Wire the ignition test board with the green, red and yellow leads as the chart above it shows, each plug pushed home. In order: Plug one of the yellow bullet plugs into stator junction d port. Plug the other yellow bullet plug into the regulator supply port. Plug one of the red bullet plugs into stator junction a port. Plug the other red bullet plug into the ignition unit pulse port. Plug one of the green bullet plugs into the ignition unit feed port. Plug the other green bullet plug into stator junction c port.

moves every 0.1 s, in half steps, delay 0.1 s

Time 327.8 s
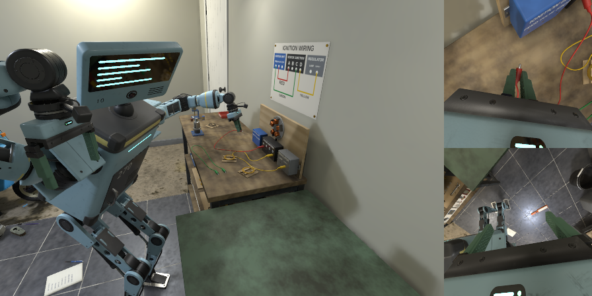C525 R418564353501600499481500402110e345530336 L526625575531594485456500410011e434584591

L513502457500464500500
L514502459500464500500
L514502459500464500500
L513502457500464500500
L512502458499464498500
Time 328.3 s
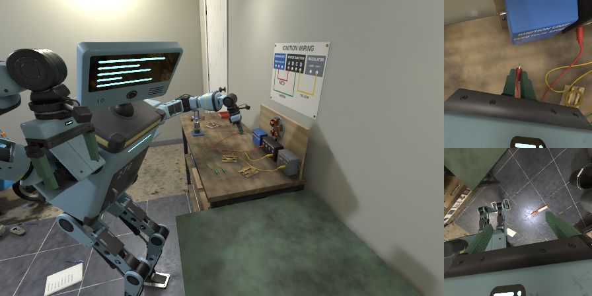C525 R418564353501600499481500402110e345530336 L530625563534594496488500401011e438584589

L513502459499466498500
L514504459498466501500e536498483
L518506461498466501500
L528516472500470500500
L535528484500478500500
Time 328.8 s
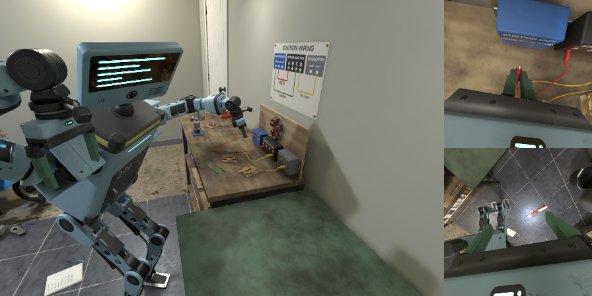C525 R418564353501600499481500402110e345530336 L534627552534594507520500402011e447585585

L535530497500488500500
L530526505
L518516504
hold
hold
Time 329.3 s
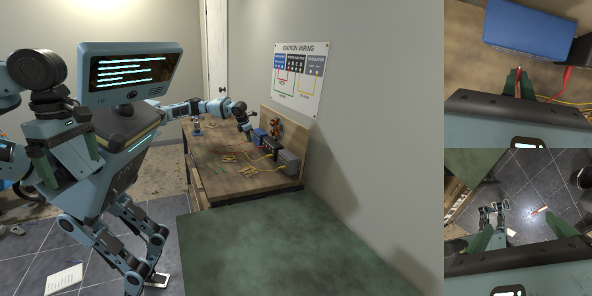C525 R418564353501600499481500402110e345530336 L541633552533594509528500404011e454587580

hold
L509496504
L515496508
L517496507
L516498505
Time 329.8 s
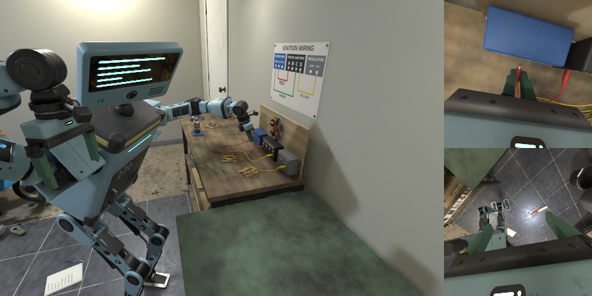C525 R418564353501600499481500402110e345530336 L543632553533594509528500404011e455587579

L516498505
L516500505
L518498504
L519498506
L519498506
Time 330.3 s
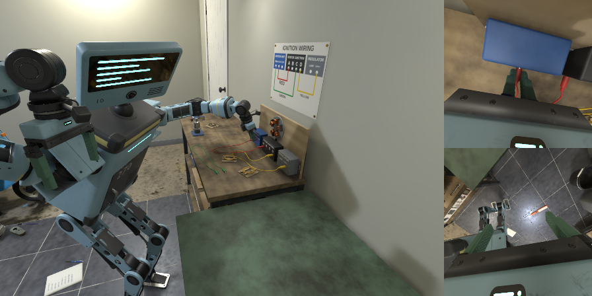C525 R417564353501600499481500402110e345530336 L546632554531595509528500404011e458587577

L514500504
L503498501
L497498499
L496498497
hold
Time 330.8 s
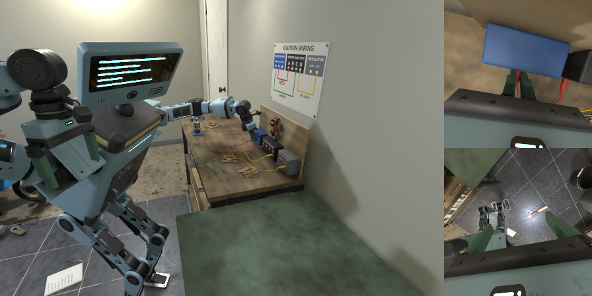C525 R418564354501600499481500402110e345530336 L547632554533594509528500404011e458587577

hold
L499498498501500502511
L497494499
L489478497500500500500
L479462491500502500500
L466456475500510500500
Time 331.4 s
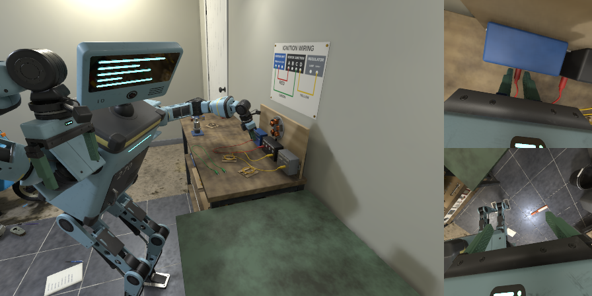C525 R418564353501600499481500402110e345530336 L546630554533594510528500404022e458587578

L460460458500520500500
L458476445500530500500
L460492437500534500500e489492508
L461502435500538500500
L461502435498538501500
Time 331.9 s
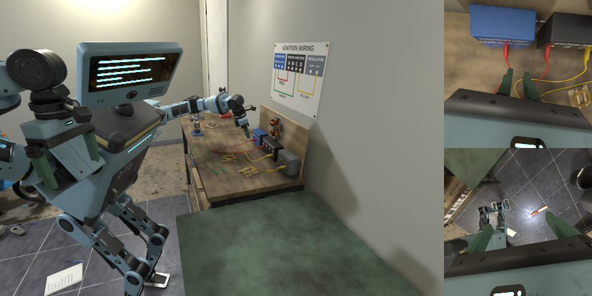C525 R418564353501600499481500402110e345530336 L536622542535594503508501400022e454585581

L463502434499538503500
L463502434501536502500
L462502432500536500500
L462502432498538501500
L461502435498538501500
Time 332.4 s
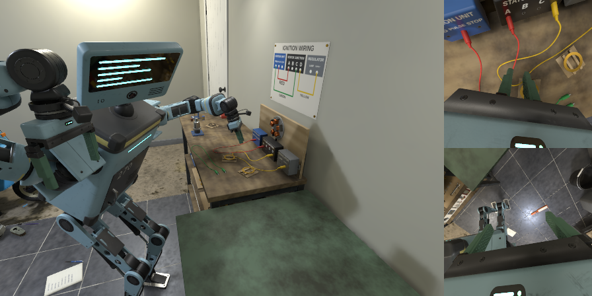C525 R418564353501600499481500402110e345530336 L525623524533594492473501404022e453585581

L461502435498538501500e511496492
L463500434500538500500
L463500434500538500500
L461502435500536500500
L462502436498536501500
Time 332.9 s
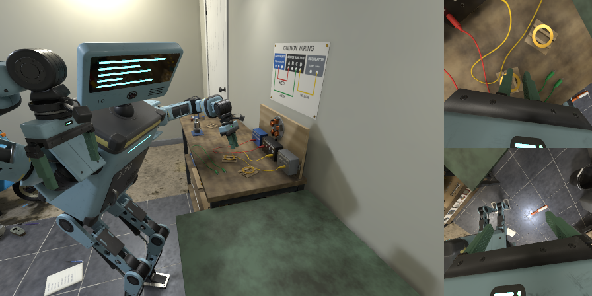C525 R418564353501600499481500402110e345530336 L515623506528594480441501419022e457585579

L463506434498538501500
L463510434500538500500
L466516439500534500500e527502474
L469520446500530500500
L477520460500524500500
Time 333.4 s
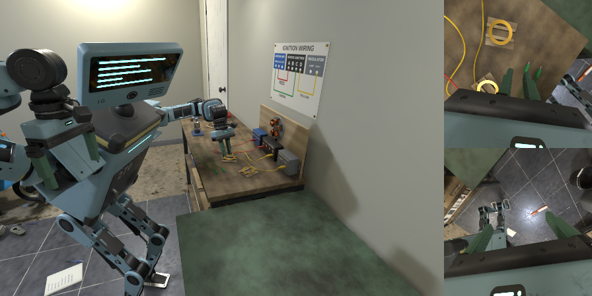C525 R418564353501600499481500402110e345530336 L505625488520594472417501444022e463586573

L483516473498516501500
L491508487
L496502497500502500500
L500500500
hold
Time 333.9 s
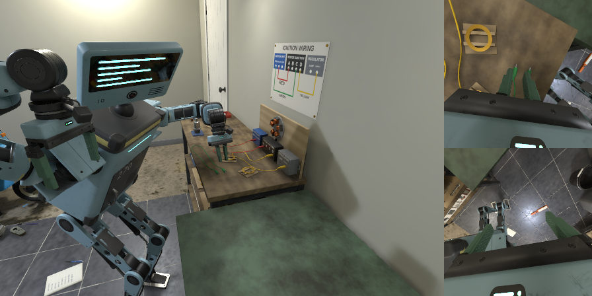C525 R418564353501600499481500402110e345530336 L501628482516594470411500455022e466588570

L500504500
L501522502
L503540505
L503550505
L502552504
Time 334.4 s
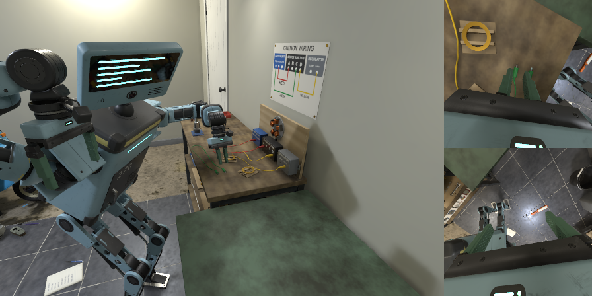C525 R418564353501600499481500402110e345530336 L502633482516594470411500455022e466590570

L501546502500502500500
L501536502500502500478
L500520500
hold
L500502500
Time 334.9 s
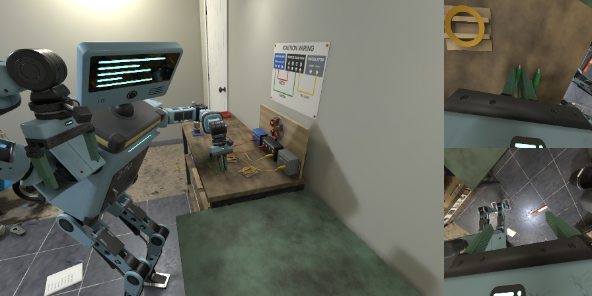C525 R418564353501600499481500402110e345530336 L502643483515594470410500456012e465594571

hold
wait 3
L501482506499496503500
L505460513499492503500
L509438520500490500500e495468507
L510424524502488499500
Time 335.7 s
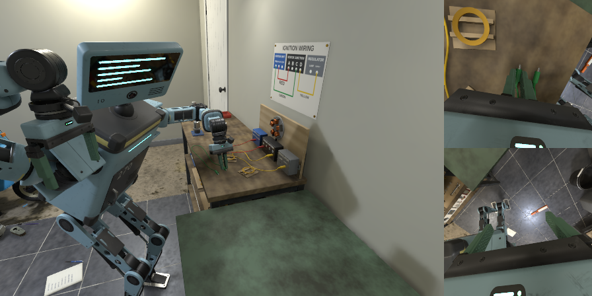C525 R418564353501600499481500402110e345530336 L502639485515594470412499453011e464593572

L511420533502484499500
L513426541500480500500
L511450555500472500500
L510474570500466500500
L508490575500464500500
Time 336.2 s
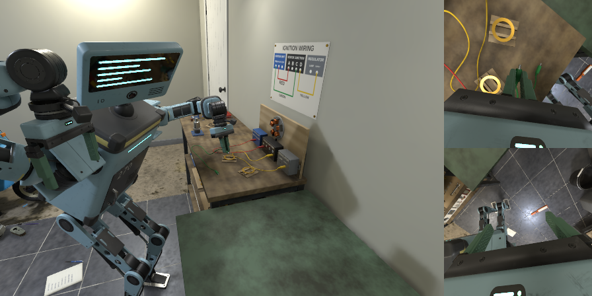C525 R418564353501600500481500402110e345530336 L505621495521594473421500438011e460585576

L507498578500464500500
L506502576500464500500
L508502575500464500500
L512502575501464502500
L517502575503464501500
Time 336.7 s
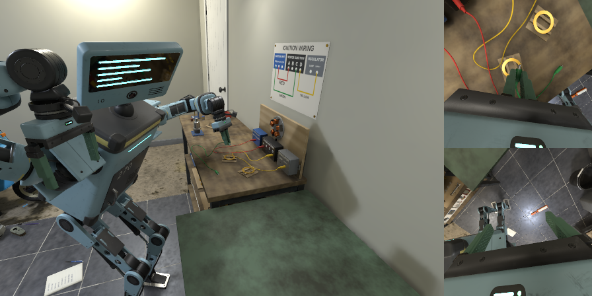C525 R418564353501600500481500402110e345530336 L507620515529594481447499415011e446584586

L522504572502464499500
L527504567500464500500
L535506565500464500500
L541506564502462499500
L544508563502462499500
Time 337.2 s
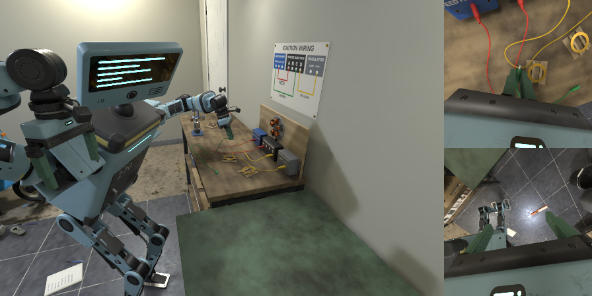C525 R418564353501600500481500402110e345530336 L514621534533594492478499402011e439584589

L545508560500464500500e510498497
L545508560500464500500e513494495
L548508561502464499500
L547514554502468499500
L546520548502474499500
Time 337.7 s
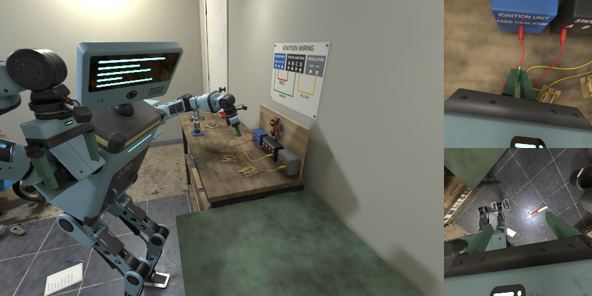C525 R418564353501600499481500402110e345530336 L526623551533594504513500401011e443584587

L545526537499482498500
L539532527499488498500
L533532516
L526530511
L516516505
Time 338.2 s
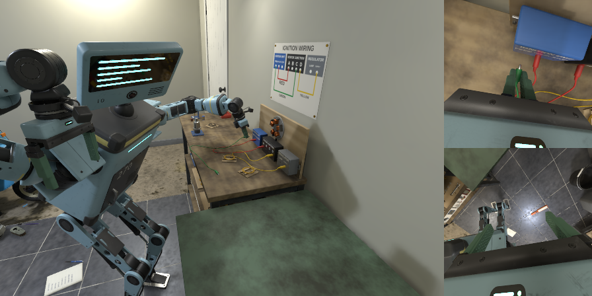C525 R418564353501600499481500402110e345530336 L537630560533594509528500404011e448586584

hold
L500500500
hold
hold
L508500503
L516498505500498500500
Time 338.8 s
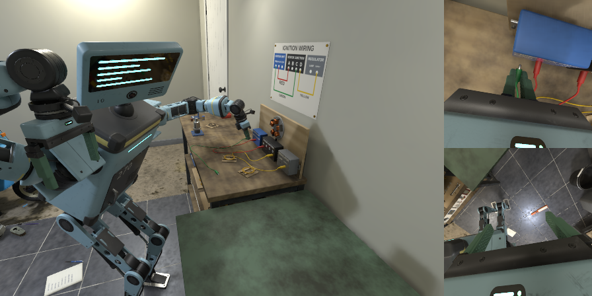C525 R418564353501600499481500402110e345530336 L539632561533594509528500404011e450587583

L518498504
L515498503
L514500504
L514500504
L516500505
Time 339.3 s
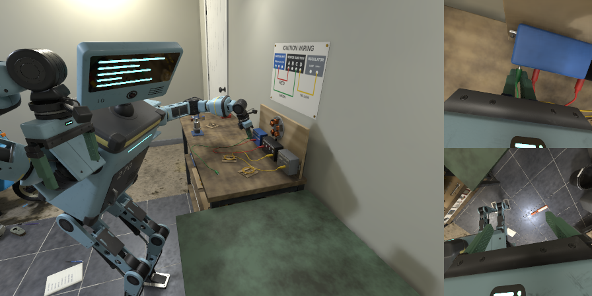C525 R418564353501600499481500402110e345530336 L543632562532594509529500404011e453587581

L519500506502500499500
L518500504
L514500504
L503500501
L496500497
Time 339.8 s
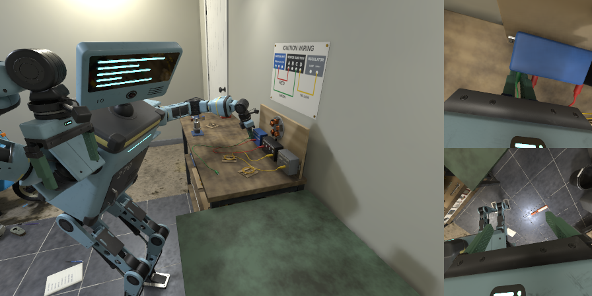C525 R418564353501600499481500402110e345530336 L545632563531594510529500404011e455587580

L495500498
hold
hold
L497500499500500500511
L496496497
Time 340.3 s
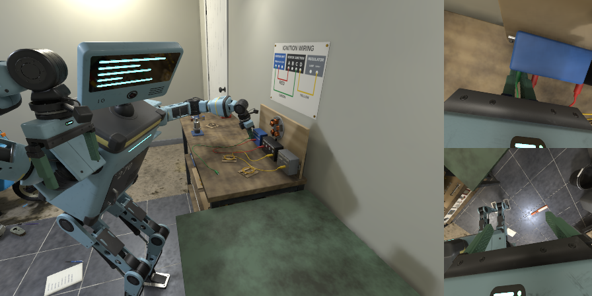C525 R418564353501600499481500402110e345530336 L545632563533594510529500404011e454587581

L489478497
L479460491498502501500
L467454472499510503500
L457460453501520502500
L453476437500530500500
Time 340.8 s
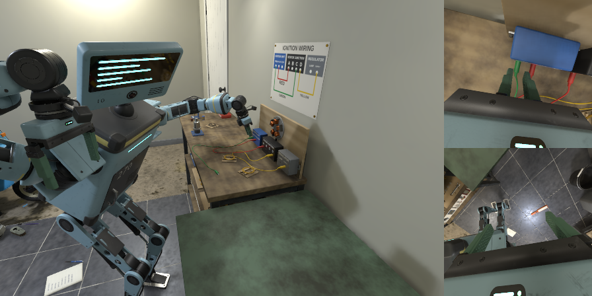C525 R418564353501600499481500402110e345530336 L540625560533594509526500403022e451585582

L454494425500536500500
L456502421500536500500e487494509
L455502420498538501500
L454500421498538501500
L454502422501538502500
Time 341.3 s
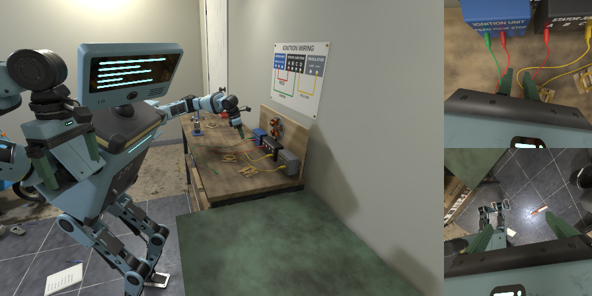C525 R418564353501600500481500402110e345530336 L528623540535594498494500400022e447584585

L456504421501538502500
L455502420498538501500
L455500420498538501500
L455502420498538501500
L456502421500538500500
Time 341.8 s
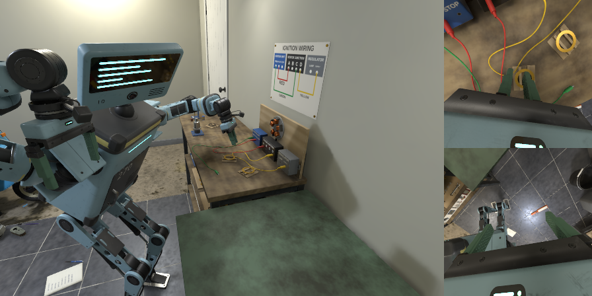C525 R418564353501600499481500402110e345530336 L515623519531594487460500408022e450585584

L456502421500538500500e528498481
L454502422498536501500e528496481
L454502421498536501500e533498476
L456504421500538500500
L456508421500538500500
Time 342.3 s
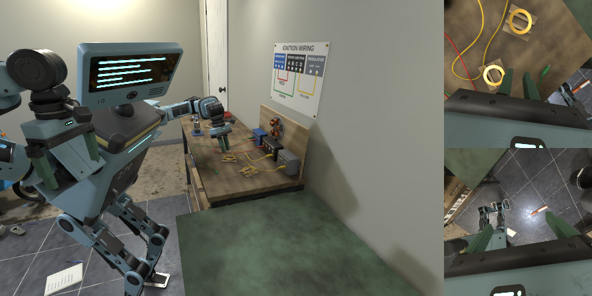C525 R418564353501600499481500402110e345530336 L503623497525594477431500428022e457585578

L459516427500534500500
L465522437498530501500
L473520453498522501500
L482516471500514500500
L491508487500508500500
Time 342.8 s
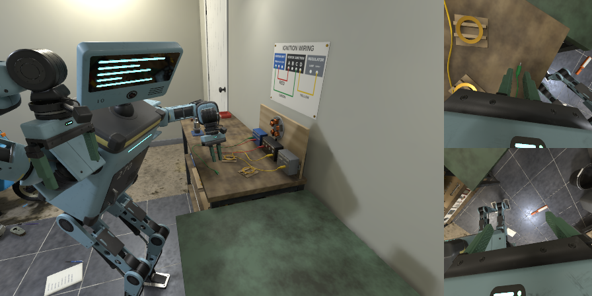C525 R418564353501600499481500402110e345530336 L493628479517594470413500451022e467588570

L498502496
L500500500
hold
L500504500
L501520502
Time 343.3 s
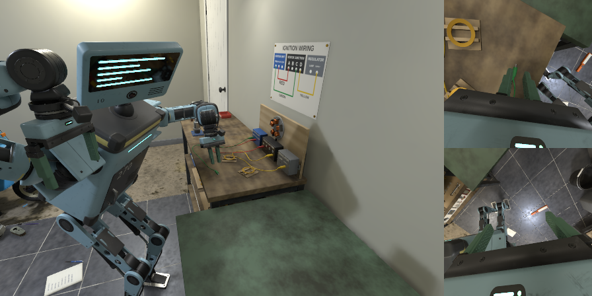C525 R418564353501600499481500402110e345530336 L492629478516594470411500454022e468588568

L503540505
L504550507500502500500e492512506
L503550505
L501544502
L500536500
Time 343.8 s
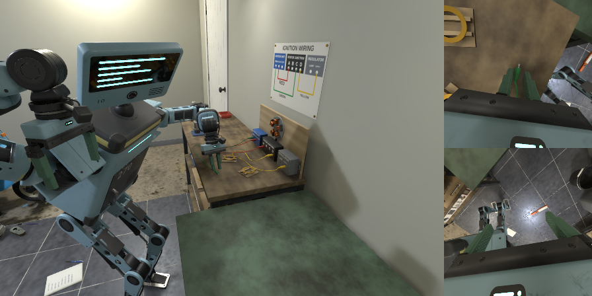C525 R418564353501600499481500402110e345530336 L493640479516594470411500455022e466592570

L500520500
hold
hold
L500502500500500500478
hold
hold
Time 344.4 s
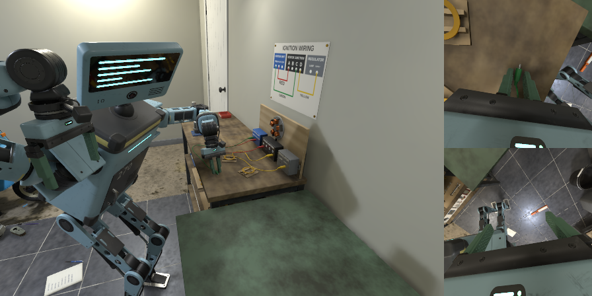C525 R418564353501600499481500402110e345530336 L493643479516594470411501455016e466594570

hold
hold
hold
L504480503499496503500
L509458504499494503500
L514436506500490500500
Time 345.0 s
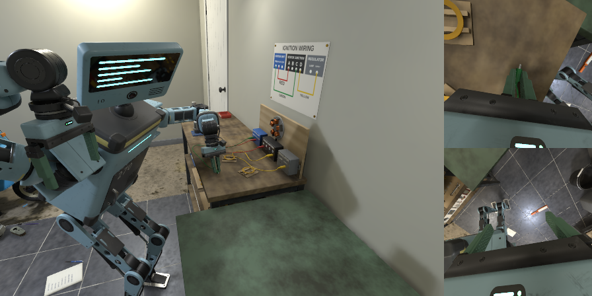C525 R418564353501600499481500402110e345530336 L494640479516594470412500453011e466593570

L516422509500488500500
L518416513500486500500
L523420517502482499500
L528436531502474499500e492468511
L533456546500468500500
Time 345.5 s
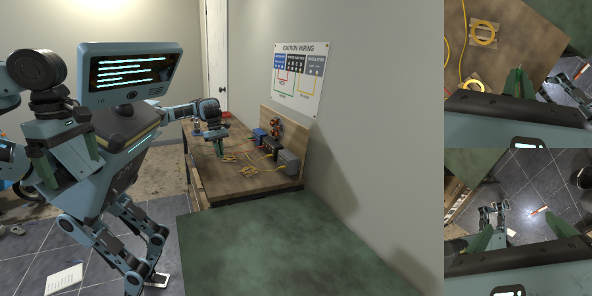C525 R418564353501600499481500402110e345530336 L499620483520594472419500441011e466586570

L535474554500464500500
L536486556500464500500
L535490554500464500500
L535492554500464500500
L537494548502464499500
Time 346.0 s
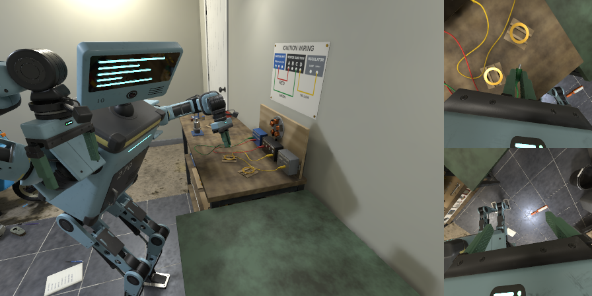C525 R418564353501600499481500402110e345530336 L508614497528594480443499418011e461582575

L540498542502464499500
L547504534500462500500
L550508526500462500500
L552512518500464500500e518494483
L557516510500464500500e525496478
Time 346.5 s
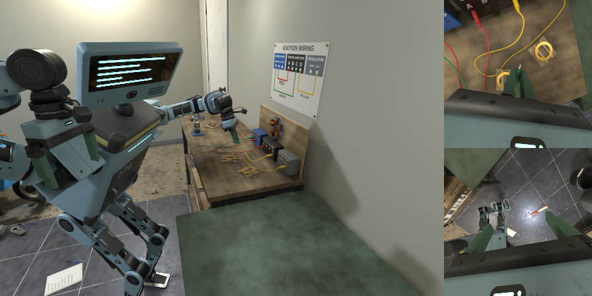C525 R418564353501600499481500402110e345530336 L520615507533594491474499403011e461583575

L561520504502464499500
L562524501502464499500
L562522501499464498500
L562524501499464498500
L560526502502466499500
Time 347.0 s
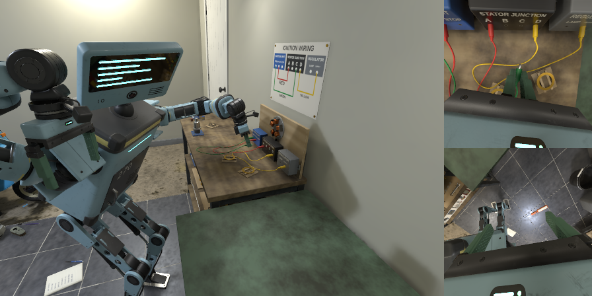C525 R418564353501600499481500402110e345530336 L536621508534594502508499400011e470583566

L558530503502472499500
L552534504499480498500
L545536508499488498500
L536534508
L529528507
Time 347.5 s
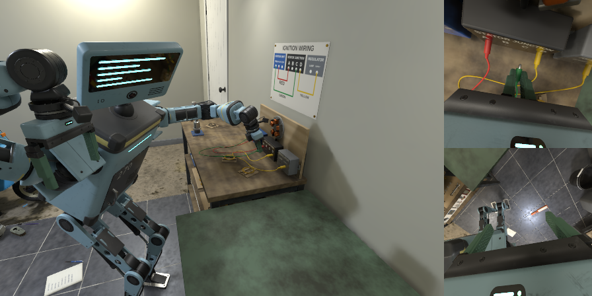C525 R418564353501600499481500402110e345530336 L550629510533594509528500404011e477587557

L515518503500500500500
L504506500
hold
hold
L500500500
L503500501
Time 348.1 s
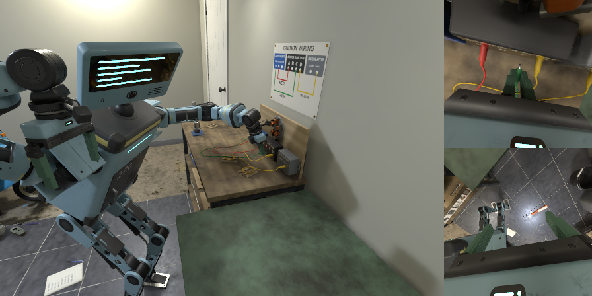C525 R418564353501600499481500402110e345530336 L553632510533594509528500404011e478588555

L511500503e503492496
L518498504
L518498504500498500500
L516498505
L516498505
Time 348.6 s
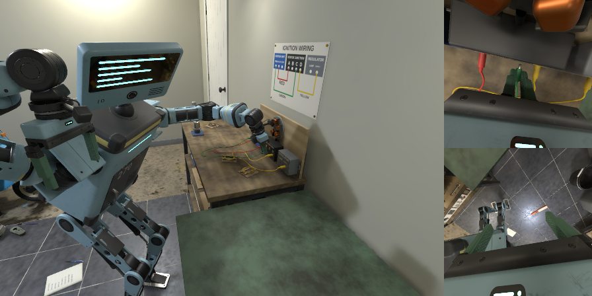C525 R418564353501600499481500402110e345530336 L557632511533594510529500404011e479587553

L516500505
L519500506
L522500507
hold
hold
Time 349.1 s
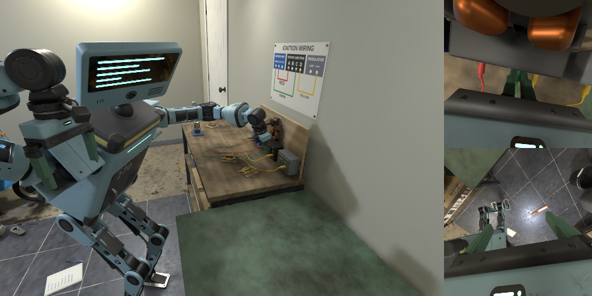C525 R417564353501600499481500402110e345530336 L559632512531595509529500404011e480587551

L505500502
L498500501
L497500499
hold
hold
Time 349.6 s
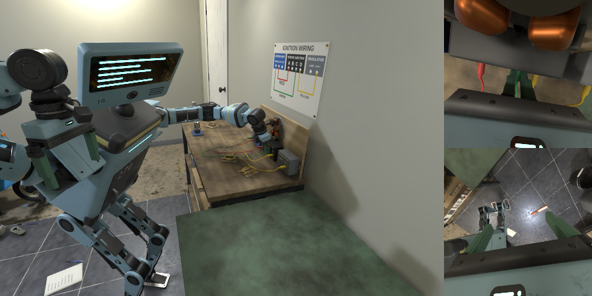C525 R418564353501600499481500402110e345530336 L559632512533594510529500404011e480587552

L500500500500500500511
L499496498
L492482497
L481462494
L469444494
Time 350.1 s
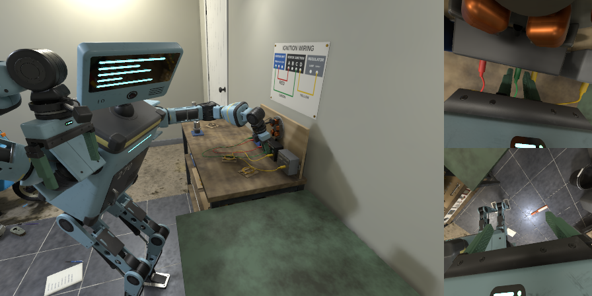C525 R418564353501600499481500402110e345530336 L558630511533594510529500404022e480587552

L460432489
L451424485e491464514
L446422483
L444424484
L447432485501500502500
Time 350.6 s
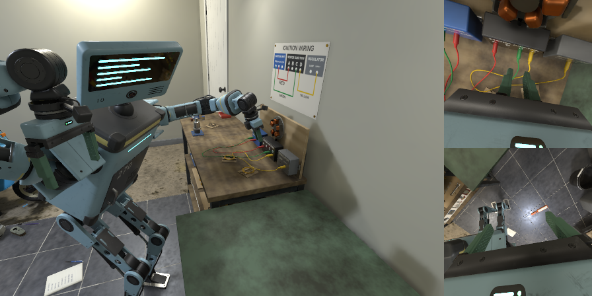C525 R418564353501600499481500402110e345530336 L546610508533594509529499404022e477579556

L460446489
L473464492
L486482496
hold
hold
